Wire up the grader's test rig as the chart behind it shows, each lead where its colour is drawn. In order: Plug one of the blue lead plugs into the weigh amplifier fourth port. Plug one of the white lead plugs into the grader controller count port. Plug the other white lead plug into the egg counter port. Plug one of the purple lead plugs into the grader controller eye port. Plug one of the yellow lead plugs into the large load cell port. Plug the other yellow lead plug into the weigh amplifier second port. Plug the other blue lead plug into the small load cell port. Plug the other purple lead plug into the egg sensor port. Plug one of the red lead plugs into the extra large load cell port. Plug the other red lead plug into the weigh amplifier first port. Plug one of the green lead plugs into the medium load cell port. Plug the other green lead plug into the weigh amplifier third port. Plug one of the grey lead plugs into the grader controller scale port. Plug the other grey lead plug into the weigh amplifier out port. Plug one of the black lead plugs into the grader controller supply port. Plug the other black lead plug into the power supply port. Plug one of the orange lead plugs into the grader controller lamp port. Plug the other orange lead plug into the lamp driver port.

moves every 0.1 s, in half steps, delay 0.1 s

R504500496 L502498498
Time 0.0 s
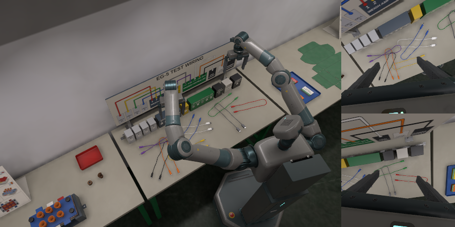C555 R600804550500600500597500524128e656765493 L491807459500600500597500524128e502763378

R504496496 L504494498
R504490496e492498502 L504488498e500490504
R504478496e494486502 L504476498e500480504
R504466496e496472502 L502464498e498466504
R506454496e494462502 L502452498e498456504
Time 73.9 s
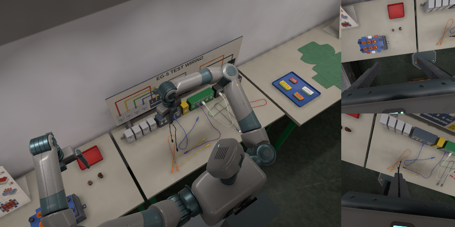C555 R489776427500600500574500567002e564724463 L383746342500600500585500553128e419703268

hold
hold
hold
hold
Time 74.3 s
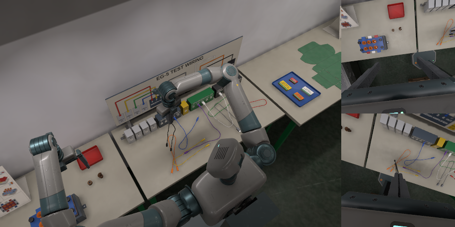C555 R489776427500600500574500567002e564724463 L383746342500600500585500553128e419703268

hold
hold
hold
hold
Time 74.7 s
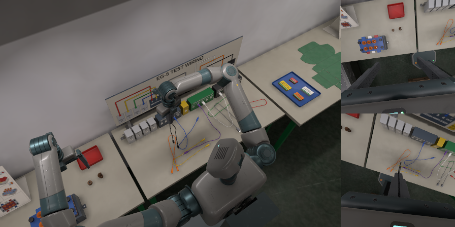C555 R489776427500600500574500567002e564724463 L383746342500600500585500553128e419703268

hold
hold
hold
hold
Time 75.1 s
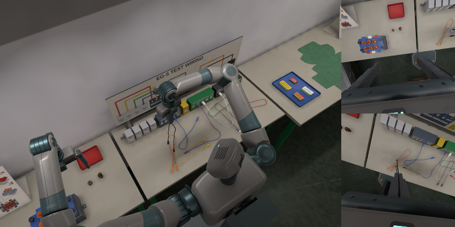C555 R489776427500600500574500567002e564724463 L383746342500600500585500553128e419703268

hold
hold
hold
hold
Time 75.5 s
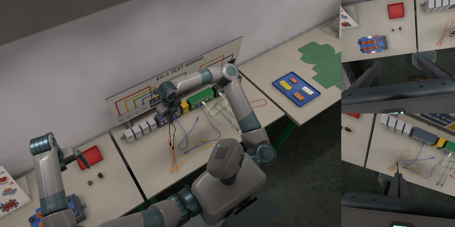C555 R489776427500600500574500567002e564724463 L383746342500600500585500553128e419703268

hold
hold
hold
hold
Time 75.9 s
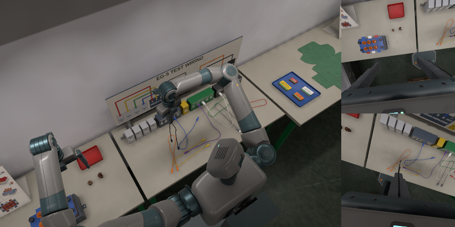C555 R489776427500600500574500567002e564724463 L383746342500600500585500553128e419703268

hold
hold
hold
hold
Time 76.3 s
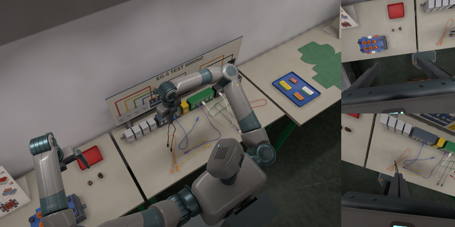C555 R489776427500600500574500567002e564724463 L383746342500600500585500553128e419703268

hold
hold
hold
hold
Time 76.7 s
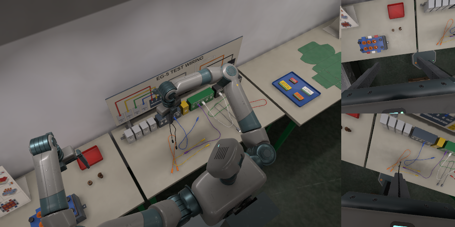C555 R489776427500600500574500567002e564724463 L383746342500600500585500553128e419703268

hold
hold
hold
hold
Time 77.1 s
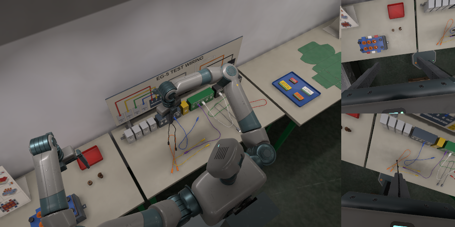C555 R489776427500600500574500567002e564724463 L383746342500600500585500553128e419703268

hold
hold
hold
hold
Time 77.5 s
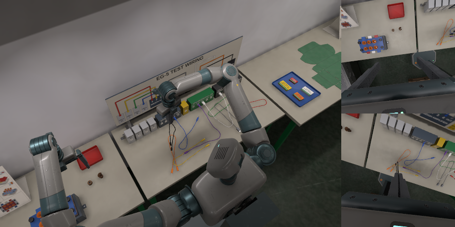C555 R489776427500600500574500567002e564724463 L383746342500600500585500553128e419703268

hold
hold
hold
hold
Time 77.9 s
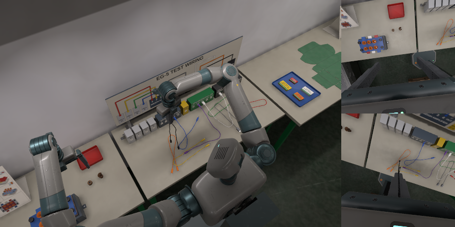C555 R489776427500600500574500567002e564724463 L383746342500600500585500553128e419703268

hold
hold
hold
hold
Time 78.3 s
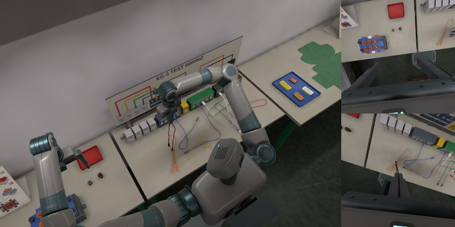C555 R489776427500600500574500567002e564724463 L383746342500600500585500553128e419703268

hold
hold
hold
hold
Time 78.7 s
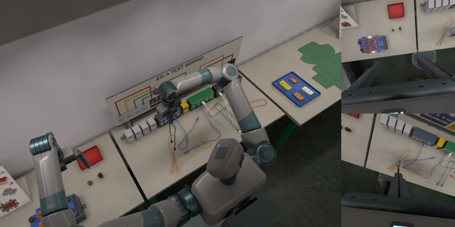C555 R489776427500600500574500567002e564724463 L383746342500600500585500553128e419703268

hold
hold
hold
hold
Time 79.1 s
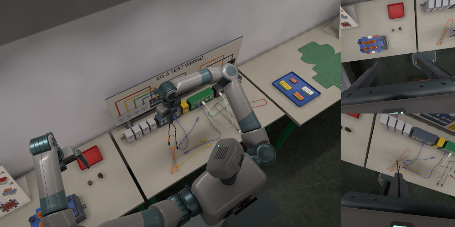C555 R489776427500600500574500567002e564724463 L383746342500600500585500553128e419703268

hold
hold
hold
hold
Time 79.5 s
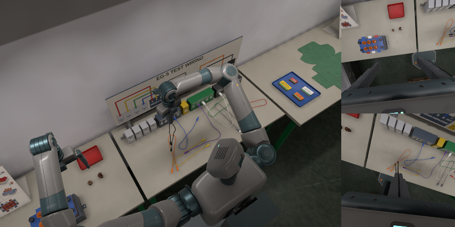C555 R489776427500600500574500567002e564724463 L383746342500600500585500553128e419703268

hold
hold
hold
hold
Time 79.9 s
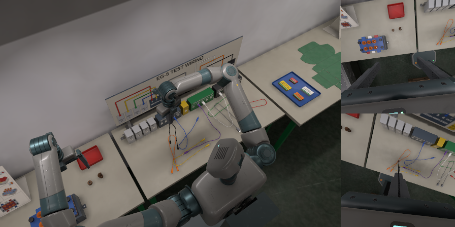C555 R489776427500600500574500567002e564724463 L383746342500600500585500553128e419703268

hold
hold
hold
hold
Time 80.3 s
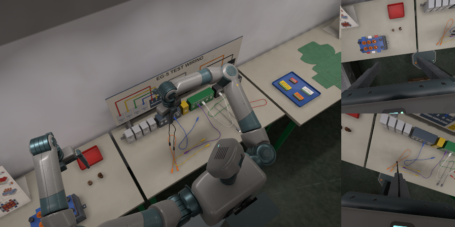C555 R489776427500600500574500567002e564724463 L383746342500600500585500553128e419703268

hold
hold
hold
hold
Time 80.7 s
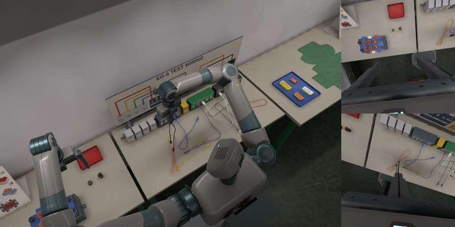C555 R489776427500600500574500567002e564724463 L383746342500600500585500553128e419703268

hold
hold
hold
hold
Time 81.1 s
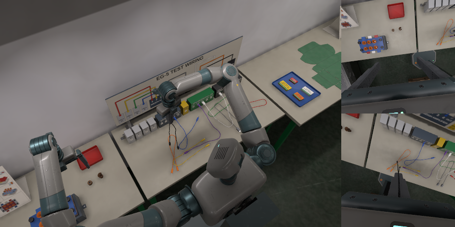C555 R489776427500600500574500567002e564724463 L383746342500600500585500553128e419703268

hold
hold
hold
hold
